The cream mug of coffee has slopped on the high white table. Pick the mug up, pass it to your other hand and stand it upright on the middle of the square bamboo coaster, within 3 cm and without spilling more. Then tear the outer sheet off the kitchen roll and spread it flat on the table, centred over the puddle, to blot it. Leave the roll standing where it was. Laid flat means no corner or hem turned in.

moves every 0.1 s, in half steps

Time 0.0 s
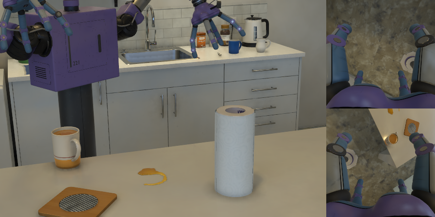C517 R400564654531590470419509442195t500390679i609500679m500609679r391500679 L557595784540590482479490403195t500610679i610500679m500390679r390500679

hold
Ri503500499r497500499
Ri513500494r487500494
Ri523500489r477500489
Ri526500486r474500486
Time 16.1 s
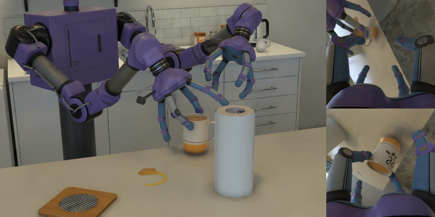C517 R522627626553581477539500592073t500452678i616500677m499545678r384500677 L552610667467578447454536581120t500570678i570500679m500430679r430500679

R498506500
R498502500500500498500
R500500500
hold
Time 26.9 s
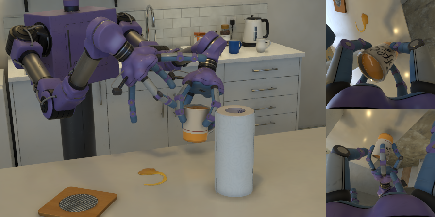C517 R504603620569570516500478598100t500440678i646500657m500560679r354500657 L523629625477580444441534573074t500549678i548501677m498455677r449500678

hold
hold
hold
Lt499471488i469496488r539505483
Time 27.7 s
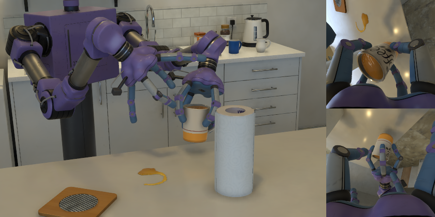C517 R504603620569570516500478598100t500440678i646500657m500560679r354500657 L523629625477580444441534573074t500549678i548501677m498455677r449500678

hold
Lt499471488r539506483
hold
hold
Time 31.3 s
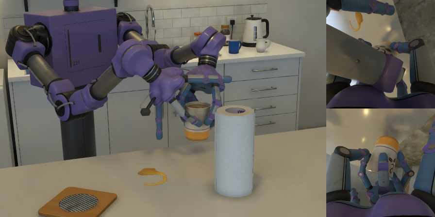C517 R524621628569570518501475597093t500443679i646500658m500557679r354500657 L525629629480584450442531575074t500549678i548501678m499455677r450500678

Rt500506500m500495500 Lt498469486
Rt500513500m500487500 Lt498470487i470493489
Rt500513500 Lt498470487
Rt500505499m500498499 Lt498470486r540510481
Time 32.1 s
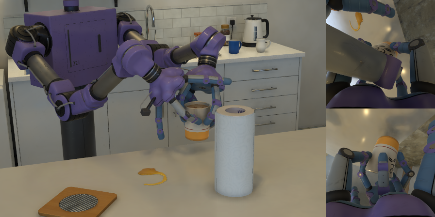C517 R524621628569570517501475597075t500454678i640500662m501549678r361500663 L525629629480584450442531575074t500549678i549501678m500455677r451500677

Rt500527488i492500506m499458481r508500506 Lt498471487i469493488m508537482
Ri492500506r508500506 Lt498471487
Ri492500505r508500505 Lt498470487
Ri492500505r508500505 Lt498470487
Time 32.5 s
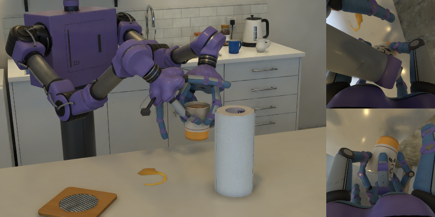C517 R524621628569570517501475597075t500454678i630500669m500549678r370500669 L525629629480584450442531575074t500549678i549501678m500455677r451500677

Ri492500505r508500505 Lt498471487
Ri492500505r508500505 L502500500t499476490i475496491m504530487r533505486
Ri491500505r509500505 Lt499491497i490498497m503512496r513504496
Ri492500504 Lt500501500i501500500m500499500r499500500
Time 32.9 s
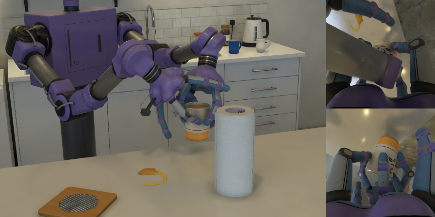C517 R524621628569570517501475597075t500454678i621500675m500549678r379500675 L525629629480584450442531575076t500550678i550502678m499455678r450500678

Lt500503500i503499500m500497500r497500500
Ri496500502r503500501 Lt500504500i504499500m500495500r496500500
Lt500515500i515498500m501480500r484500500
Lt500517501i517498500m501481501r486500501
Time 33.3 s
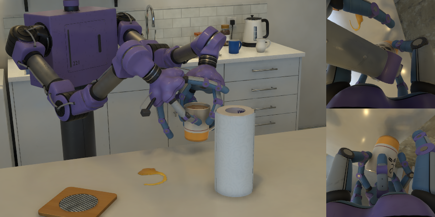C517 R524622628569570517501475597075t500454678i616500677m501549678r383500677 L525629629480584450442531575098t500560678i559501679m500443678r441500678

Lt500511501i512499500m500486501
Lt500502500i504500500
Lt500498500
Lm500499500
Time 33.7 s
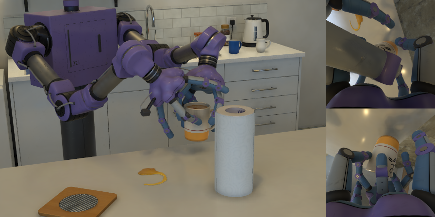C517 R524622628569570518501475597075t500454678i615500677m501549678r384500677 L525629629480584450442531575113t500566679i567500679m500434679r434500679

hold
hold
Rm497459481r501500500
hold
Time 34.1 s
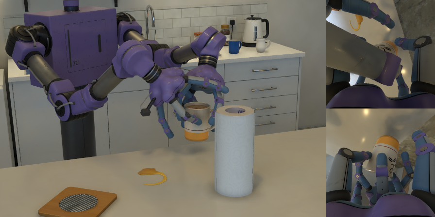C517 R524621628569570518501475597075t500454678i615500677m501549678r384500677 L525629629480584450442531575113t500566679i567500679m500434679r434500679

L498496502
L499492506502500500500
R500494500 L502482512
L507470515
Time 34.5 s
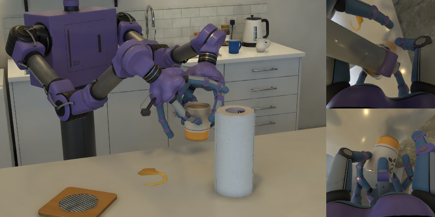C517 R524621628569570518501475597075t500454678i615500677m501549678r384500676 L525626631480585450442531576113t500566679i567500679m500434679r434500679

L512464524
L516458536
R496500499 L524456547
R491502495500502500500 L532456556
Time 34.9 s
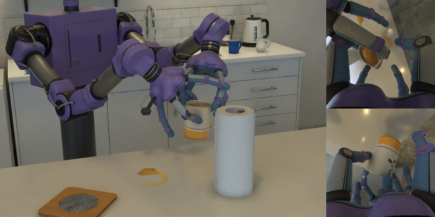C517 R524621628569570517501475597075t500454678i615500677m500549678r381500675 L529618639480585450442531576112t500566679i569501679m500435679r434500679

R486502488500504500500 L539460564i495499500m501498500
R483496483500504500500 L540464570500502502500i498499500
R473492474500506500500 L540464568i499500500
R466494467500510500500 L538466558
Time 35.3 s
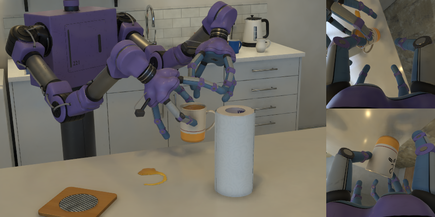C517 R519621624570570514505475597075t500454678i615500677m500549678r384500676 L538610653480584450442531575113t500566679i566500679m500434679r434500679

R461496460502512500500 L528474544
R456498453502512500500 L519482529
R448498444500514500500 L511490514
R439498437500518500500 L503494506
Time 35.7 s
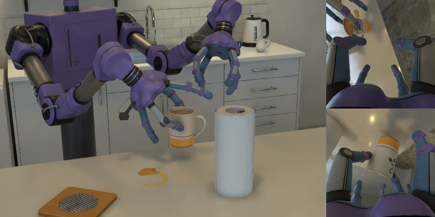C517 R509621612571570508515474596075t500454678i615500677m500549678r384500677 L541606658480584450443531576113t500566679i566500679m500434679r434500679

R436498434500520500500 L500498502
R436498432500520500500
R436498434500520500500
R434498432500520500500
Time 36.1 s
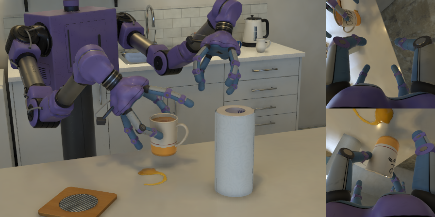C517 R496621597571570497529474592075t500454678i615500677m500549678r384500677 L541606659479584450443531576113t500566679i566500679m500434679r434500679

R434498432498518498500
R436498432498518498500
R436498434500520500500
R436498432500522500500
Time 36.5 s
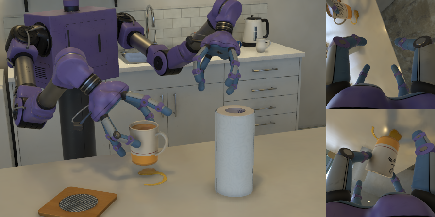C517 R482621582570570487542474587075t500454678i615500677m500549678r384500677 L541606659479584450443531576113t500566679i566500679m500434679r434500679

R436500432500520500500
R434502432500520500500
R434500432498520500500
R436500432498520500500
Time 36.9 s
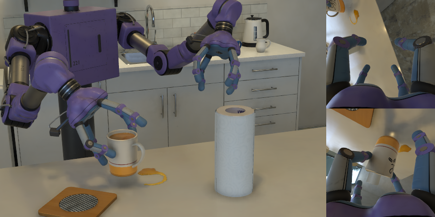C517 R468622567568570477554474580075t500454678i615500677m500549678r384500677 L541606659479584450443531576113t500566679i566500679m500434679r434500679

R438498433500520500500
R438500433500520500500
R439500437498520500500
R446498444498518500500
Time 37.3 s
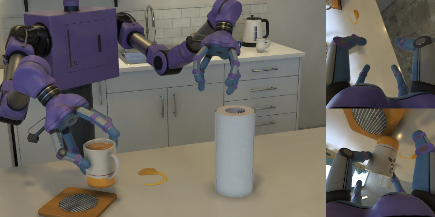C517 R455623552563570468565474572075t500454678i615500677m500549678r384500677 L541606659479584450443531576113t500566679i566500679m500434679r434500679

R453498451498516500500
R460498458498514500500
R466498465500510500500
R473496472500508500500
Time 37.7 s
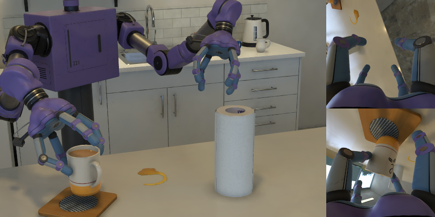C517 R447623543560570463571474566075t500454678i615500677m500549678r384500677 L541606659479584450443531576113t500566679i566500679m500434679r434500679

R481498481498508500500
R488498488
R493496493
R496496499500502500500
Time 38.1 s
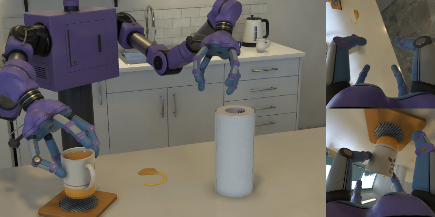C517 R444624540559570461573475564075t500454678i615500677m500549678r384500677 L541606659479584450443531576113t500566679i566500679m500434679r434500679

hold
hold
R500496500
hold
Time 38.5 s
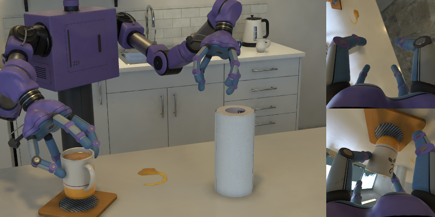C517 R444624540559570460573475564075t500454678i615500677m500549678r384500677 L541606659479584450443531576113t500566679i566500679m500434679r434500679

hold
hold
hold
hold
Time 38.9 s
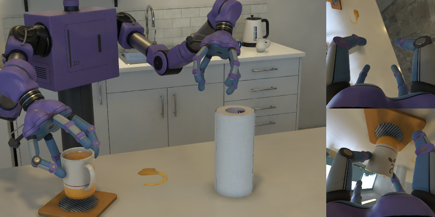C517 R444624540559570460573475564075t500454678i615500677m500549678r384500677 L541606659479584450443531576113t500566679i566500679m500434679r434500679

hold
hold
hold
hold
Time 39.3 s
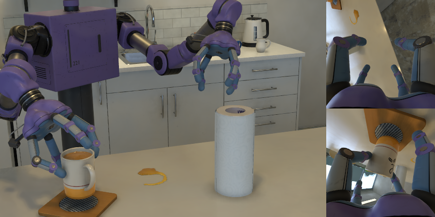C517 R444624540559570460573475564075t500454678i615500677m500549678r384500677 L541606659479584450443531576113t500566679i566500679m500434679r434500679

hold
R498498500
R498502500500498500500
R498506500500496500500t500528488m499460482
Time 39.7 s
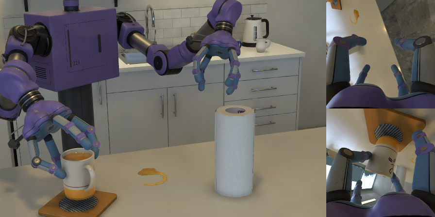C517 R444625540559570461572475564075t500454678i615500677m500549678r384500677 L541606659479584450443531576113t500566679i566500679m500434679r434500679

R498508498500494502500
R495510497500492502500
R496512499502492502500
R496512499502494502500
